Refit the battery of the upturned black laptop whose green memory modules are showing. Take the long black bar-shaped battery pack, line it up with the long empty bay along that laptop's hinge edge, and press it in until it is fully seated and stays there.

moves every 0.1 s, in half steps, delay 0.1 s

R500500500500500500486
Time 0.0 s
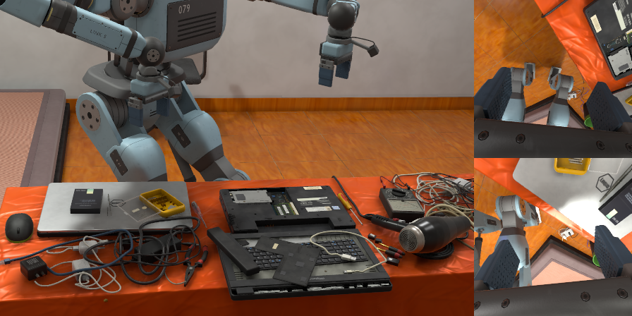C524 R450653653500600500444500417094e363566627 L576631691500600500444500417094e592598789

R508502491500502500500
R518508476500506500500
R527512463500508500500
R537516452500510500500
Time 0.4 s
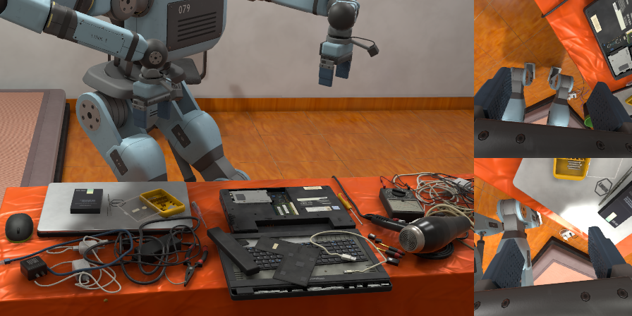C524 R453654650500600500441500419080e363570626 L576631692500600500444500417094e592598789

R540518445500512500500
R547522435500514500500e512674511
R559524424500516500500e537650506
R567526420500518500500e555620501
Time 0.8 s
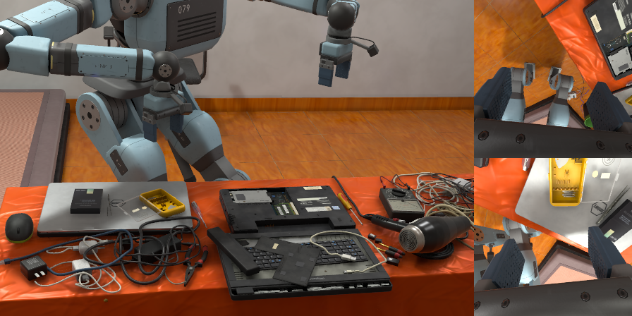C524 R463658636500600501434500425080e362603627 L576631691500600500444500417094e592598789

R566526419497518500500e565596499
R564526418497518500500
R564526418498518499500
R565526416498518499500
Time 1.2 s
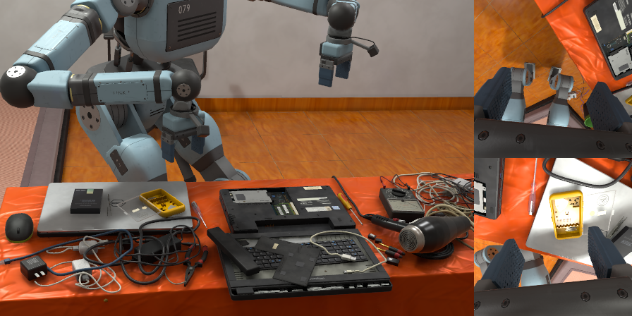C524 R477664619500600501424500435080e376626627 L576631692500600500444500417094e592598789

R564526418498518499500
R560524422497518500500
R552522429497516500500
R540516445498512499500
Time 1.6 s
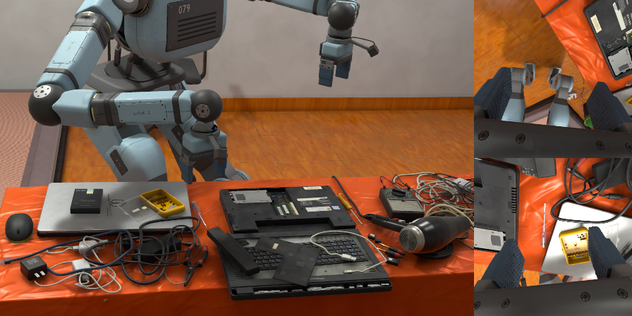C524 R490670602500600501416500446080e393636626 L576631691500600500444500417094e592598789

R529510461498508499500
R516504479
hold
hold
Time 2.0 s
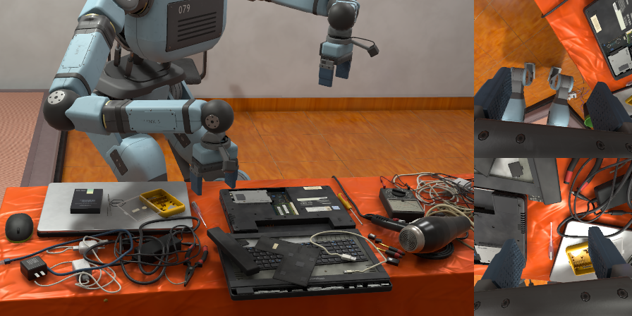C524 R496672595500600500413500450080e401639626 L576631691500600500444500417094e592598789

hold
R506510487500500500462
R515520473
R523534459500500497500
R529544446501500496500
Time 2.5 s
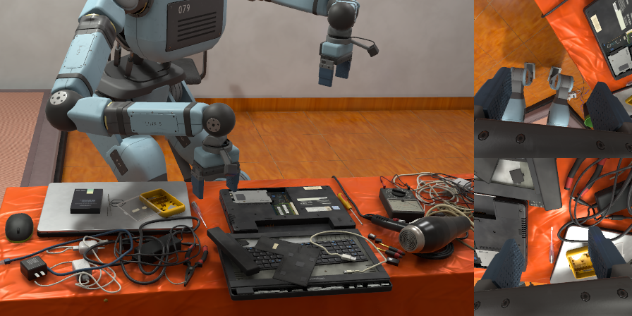C524 R497674592500600500413500450076e404639626 L576631692500600500444500417094e592598789

R534550437501500496500
R537554434
R533556438500500497500
R528554450
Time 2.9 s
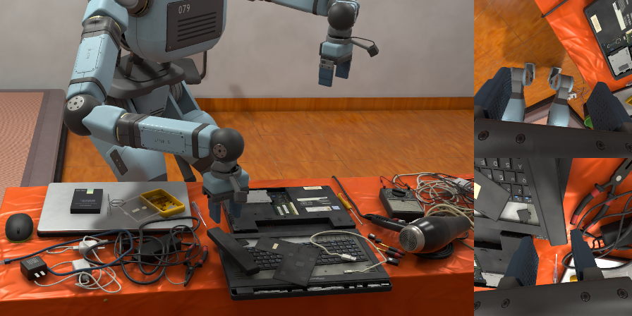C524 R504684579503600501413503450042e415642626 L576631692500600500444500417094e592598789

R518546470
R508540488498500499500
R503532497
R501524498
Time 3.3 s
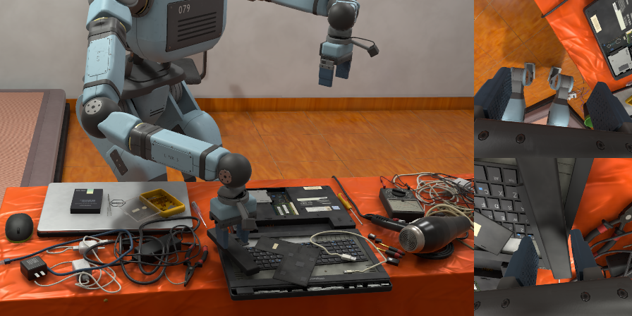C524 R508695571504600502413504450042e424644627 L576631691500600500444500417094e592598789

R501512498
R500504500
hold
hold
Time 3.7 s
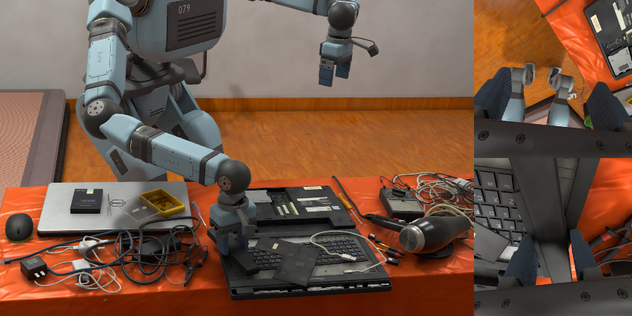C524 R508698571504600501413504450042e425644628 L576631692500600500444500417094e592598789

R500502500500500500460
R500502500500500500460
R500502500500500500460
R500502500500500500490
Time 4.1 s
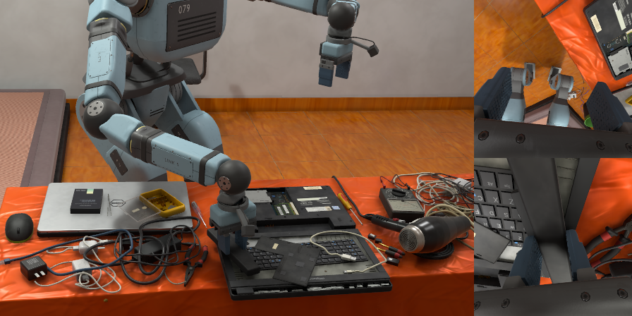C524 R508698571504600501413504450033e425644628 L576631692500600500444500417094e592598789

R502492501500500500490
R505474504500498500490
R511454509500492500500
R520440517500484500500
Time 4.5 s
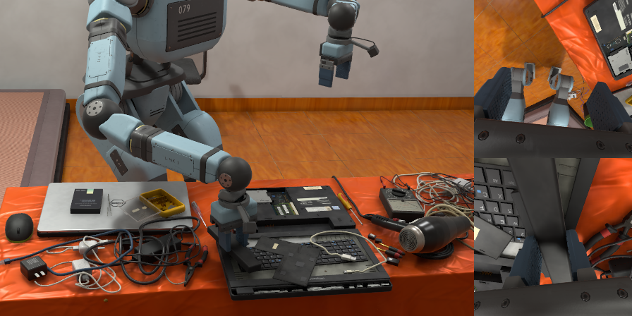C524 R509695572504600502414504449033e425644628 L576631691500600500444500417094e592598789

R529450525500476500500
R535474530500468500500
R540492533500464500500
R541498536500462500500
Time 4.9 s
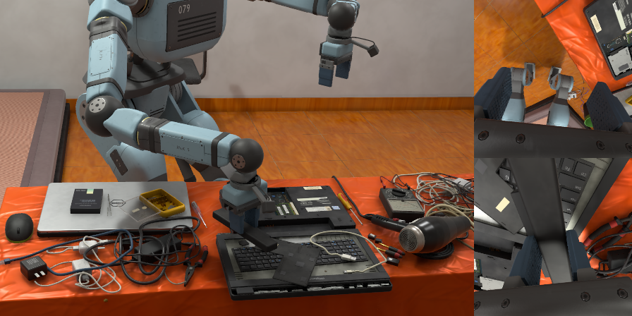C524 R516687578504600502426504432033e427642627 L576631691500600500444500417094e592598789

R539498537500464500500
R541496536500464500500
R542498534500464500500
R541500536500464500500
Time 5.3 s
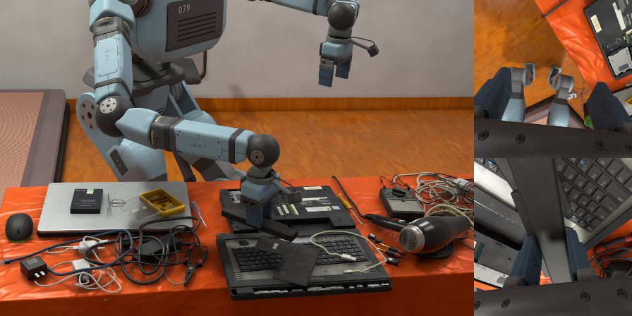C524 R525687586502600503448504414033e433642628 L576631691500600500444500417094e592598789

R541498536500464500500e527494502
R541496536498462499500e528492501
R539496534500462500500
R541498536500464500500
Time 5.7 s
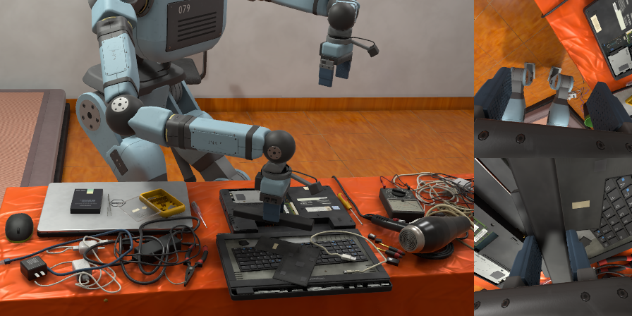C524 R533687593501600503475503403033e439641628 L576631691500600500444500417094e592598789

R539498534500464500500
R539498534500464500500
R539504534499466502500
R538520533499468502500
